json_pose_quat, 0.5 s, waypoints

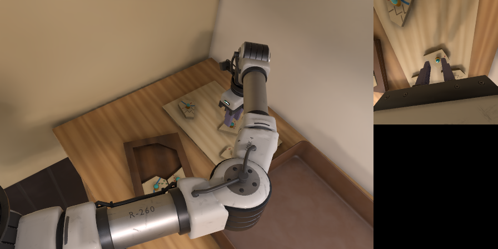R 859 41 858, 0 1 -100, 100 1 0, 28. Base. Camera 323 -242 1530, 48 40 -78, 73 -68 10
{"arm": {"position": [0.859, 0.041, 0.858], "rotation": [0.002, -0.702, -0.712, -0.003], "gripper": 0.028}, "base": [0.000, 0.000, 0.000]}

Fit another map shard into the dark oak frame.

{"arm": {"position": [0.862, 0.038, 0.835], "rotation": [0.000, -0.702, -0.712, -0.003]}}
